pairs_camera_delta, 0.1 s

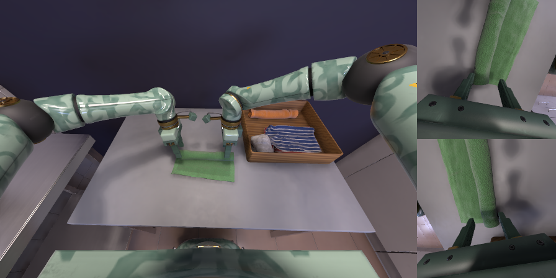R 72 44 566, -3 77 64, 1 -64 77, 53. L -117 43 566, 15 76 63, 0 64 -77, 53. Base. Head 0 52. Camera 1339, 0 -62 -79

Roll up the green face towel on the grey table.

R: position x=+0 y=-2 z=+4 rotation rx=-3.9 ry=+0.2 rz=+0.2 | L: position x=+1 y=-3 z=+5 rotation rx=-3.9 ry=+0.2 rz=+0.2 | base forward=+0 left=+0 turn_left=+0.0 | head pan=+0.1 tilt=+0.0
